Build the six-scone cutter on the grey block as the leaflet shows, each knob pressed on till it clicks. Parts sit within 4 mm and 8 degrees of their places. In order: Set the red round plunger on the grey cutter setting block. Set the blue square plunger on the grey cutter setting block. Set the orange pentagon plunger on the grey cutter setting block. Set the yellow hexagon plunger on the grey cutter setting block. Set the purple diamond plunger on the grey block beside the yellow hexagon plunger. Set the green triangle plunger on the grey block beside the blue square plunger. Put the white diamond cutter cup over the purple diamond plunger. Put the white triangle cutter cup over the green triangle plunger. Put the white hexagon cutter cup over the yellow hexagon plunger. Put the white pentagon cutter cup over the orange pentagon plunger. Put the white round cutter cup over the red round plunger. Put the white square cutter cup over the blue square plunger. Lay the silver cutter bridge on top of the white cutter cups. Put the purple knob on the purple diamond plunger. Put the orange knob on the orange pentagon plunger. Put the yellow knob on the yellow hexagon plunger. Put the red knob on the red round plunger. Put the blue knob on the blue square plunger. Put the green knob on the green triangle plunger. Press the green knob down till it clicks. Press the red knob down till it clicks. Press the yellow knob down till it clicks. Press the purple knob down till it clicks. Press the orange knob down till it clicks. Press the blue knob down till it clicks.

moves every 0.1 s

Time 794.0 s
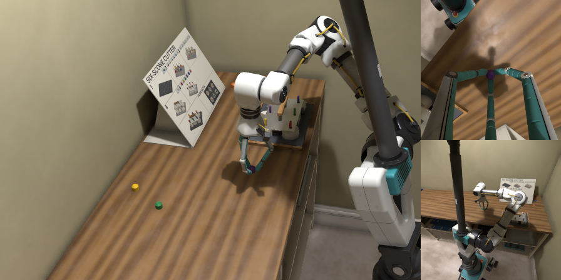C536 R515752556499600499400499499017t500484699i513507699m488507699e579676626

R516486558501484499500e536517536
R516485559501484500500e537516532
R516485559501484499500e536517529
R516485559501484500500i490494496m511495496e536517526
R516486558501484500500
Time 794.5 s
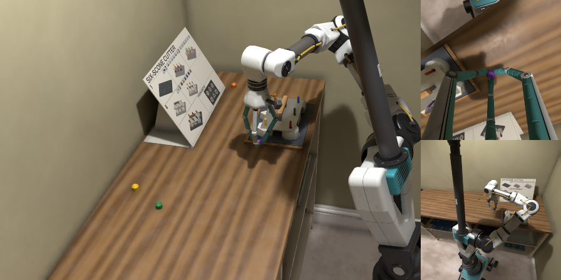C536 R523745587500600499404500472017t500484699i513507699m488507699e596683641

R516485558501485500500
R516485558501485500500
R516485559501484499500
R516486559501484499500e529515513
R516485558501484500500
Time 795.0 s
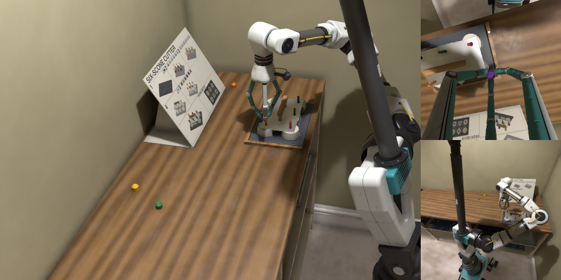C536 R530739614500600499414499449017t500484699i513507699m488507699e611692649

R516485557501484500500e527507507
R515487555501485500500e524505505
R513493549501489500500e518505504
R511500539501493500500
R507507524501496500500
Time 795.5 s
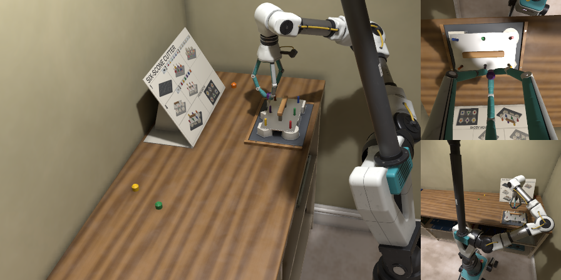C536 R536735638500600499425499433017t500484699i513507699m488507699e621694652

R503509510
R501506500
R500503498
hold
hold
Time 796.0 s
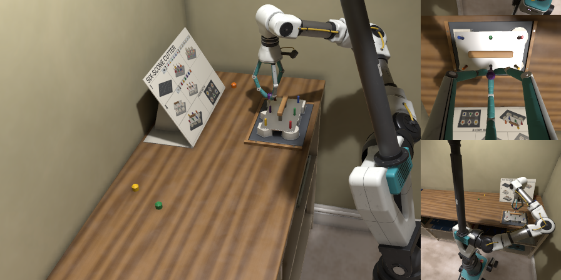C536 R537738641500600500427500432017t500484699i513507699m488507699e623697653

hold
R500507498502500500500
R500515497503500501500
R500519497
R500517498
R500513498
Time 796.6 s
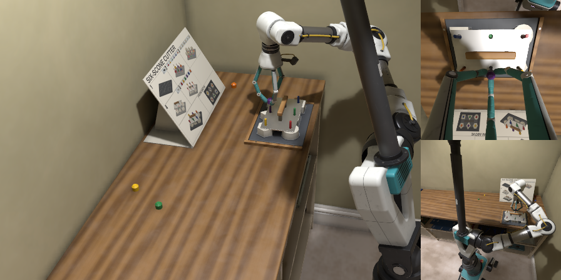C536 R537744641499600502427501432017t500484699i513507699m488507699e624699654

R500510499
R501507499
R501506499
R501504498
hold
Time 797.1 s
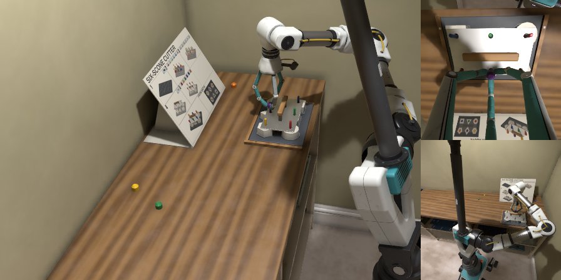C536 R537748641499600502427501432017t500484699i513507699m488507699e624701654

hold
hold
Rt500504499i494497498m505497498
Rt500501500i500500501m500500501
Rt500499500i501500500m499501500
Rt500498500i501501500m499501500
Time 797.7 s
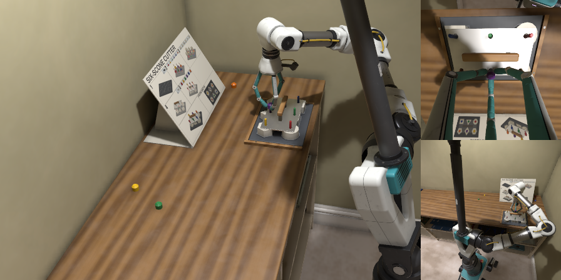C536 R537748641499600502427501432020t500483699i514508700m487508700e624701654

Rt500497499i502501499m498501499
Rt500497500i502501500m498501500
Rt500496500i505503500m495503500
Rt500497501
Rm496502500
Ri501501500
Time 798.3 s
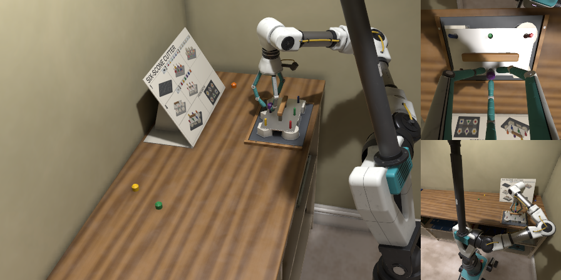C536 R537748641499600502427501432032t500478699i520511699m481511699e624701654

R500492499t500499500e499497499
R500481499e497491497
R496471507500502501500
R490467523501505502500
R483476540502508502500
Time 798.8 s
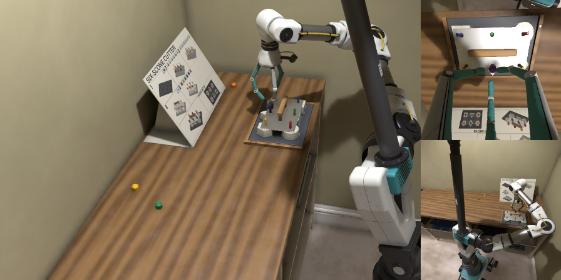C536 R535740644498600502425500434033t500477699i520511699m480512699e623698653

R478491551502510503500
R476503556502510503500e483504500
R475510557502510504500e482504500
R475512557503510504500
R475512557503510504500
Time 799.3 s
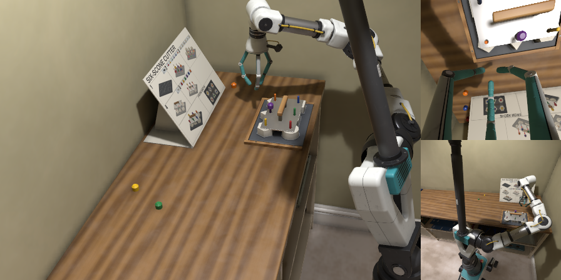C536 R525740666495600504417498445033t500477699i520511699m480512699e615698652

R476513557503510504500
R476513557502510504500
R476513557502510504500
R476513556502510504500e456506490
R477515550502508503500e454507486
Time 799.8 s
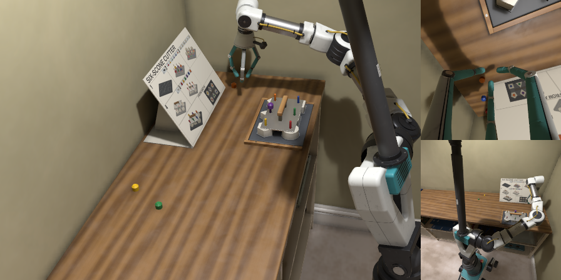C536 R512747696490599507409494460033t500477699i520511699m480512699e600701650

R481516541502506503500e454508486
R486518528502504502500
R492515515
R497511504
hold
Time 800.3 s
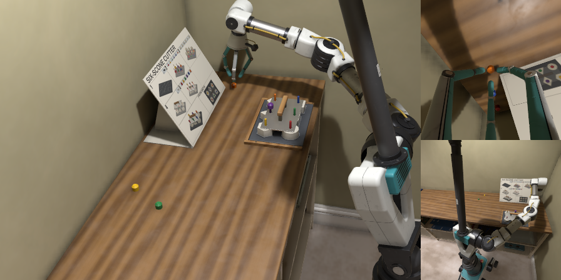C536 R506755709488599509407492465033t500477699i520511699m480512699e587704647

hold
R501499498
hold
hold
R500504498500505500500
R500509498499511501500
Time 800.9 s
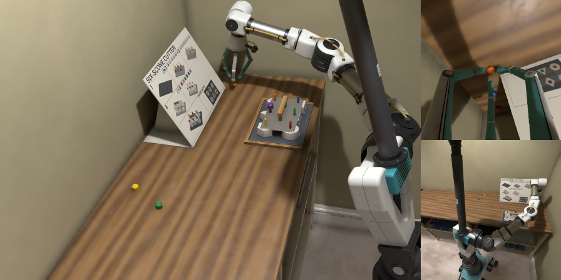C536 R506756709488599510406492467033t500477699i520511699m480512699e588705647

R499515499499511501500
R499518500499508501500
R499516500
R499512499
R500505498
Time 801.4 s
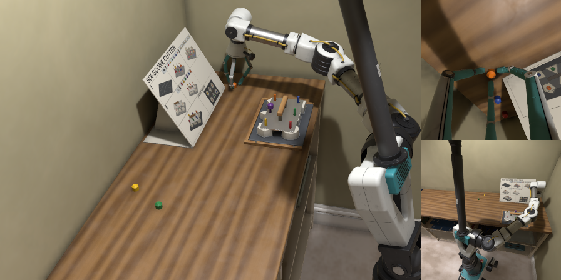C536 R505764710488599510403491478033t500477699i520511699m480512699e588709648

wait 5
R501499497
hold
hold
hold
Rt500504500i496498500m504498500
hold
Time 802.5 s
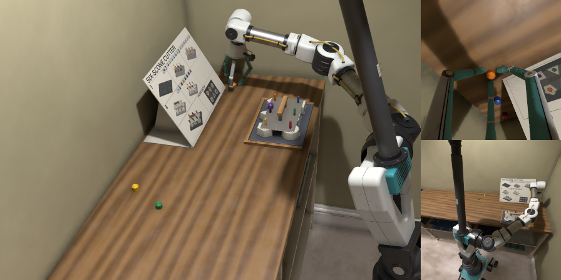C536 R505764710488599510403491477032t500478699i519511699m481511699e588709648

Rt500504500i496498500m504498500
Rt500504500i496498500m504498500
Rt500504500i496498500m504498500
Rt500504500i496498500m504498500
Rt500501500i498499500m501499500
Rt500504498i493496497m506496497
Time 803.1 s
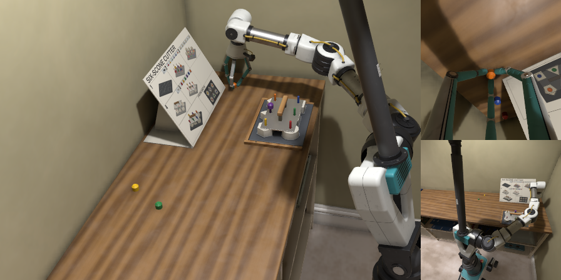C536 R505764709488599510403491477020t500484700i514508700m486509700e588709648

Rt500508497i488493495m511493495
hold
R503493496
R505484493i490494497m510495497
R512474484
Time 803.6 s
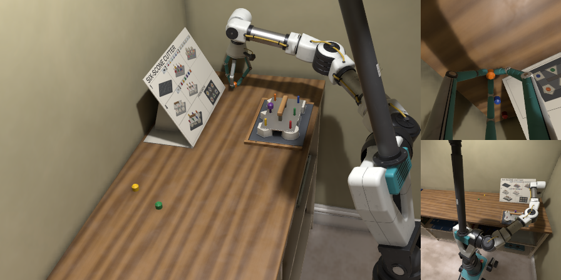C536 R505763709488599510403491477017t500485699i513507699m487507699e589708649

R522469471e535487509
R532469460e549489513
R536471453e553490511
R537473451
R536474451
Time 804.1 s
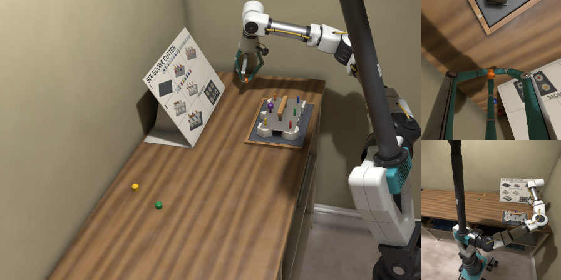C536 R518750693488599511403490477017t500485699i513507699m487508699e611703654

R537473451
R537473451e537497501
R537474451e534497500
R536474452e531495498
R533479456
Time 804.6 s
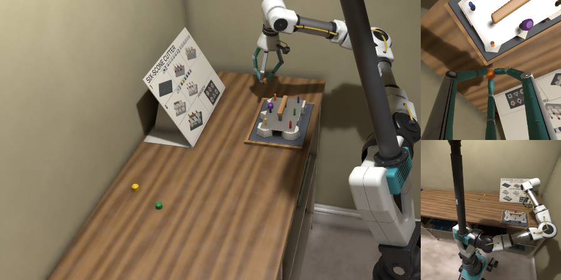C536 R535739671487599511403490477017t500485699i513507699m487508699e629701654

R529486462
R521495472
R512504483
R504507492
R501506497
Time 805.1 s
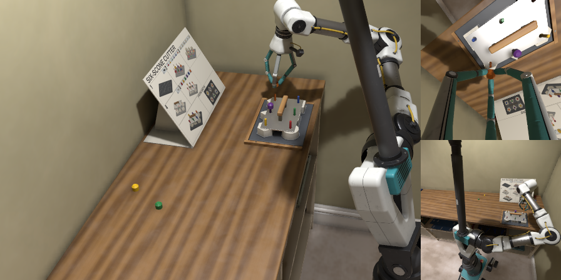C536 R543737660488599510403490477017t500485699i513507699m487508699e636702654

hold
hold
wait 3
Ri489494496
R499498500
hold
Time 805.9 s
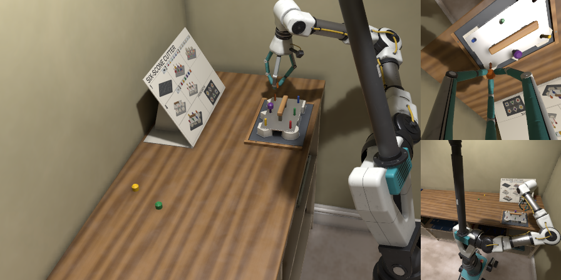C536 R543738661488599510403491477017t500485699i513507699m487508699e636703654

hold
hold
hold
R500506499500500501500
R500513499500500502500
R501518500
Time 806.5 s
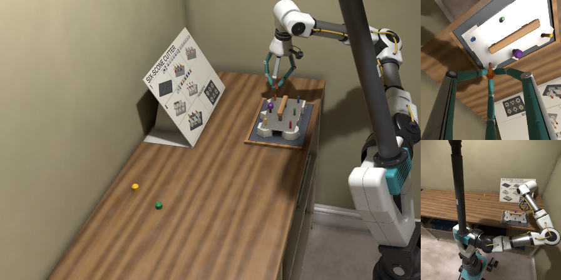C536 R543740661487599510403490477017t500485699i513507699m487508699e637704654

R501516499
R500512498
R500509498
R500507499
R500506499
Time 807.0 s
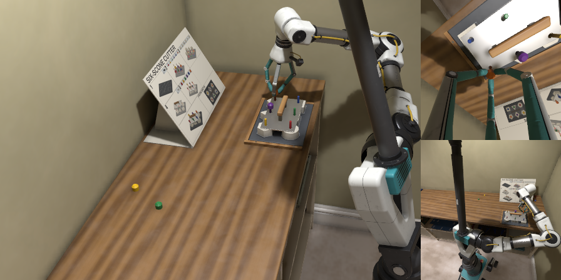C536 R543746661487599510403489477017t500485699i513507699m487508699e639707655

R500504499
hold
hold
hold
Rt500505499i492496497m508496498
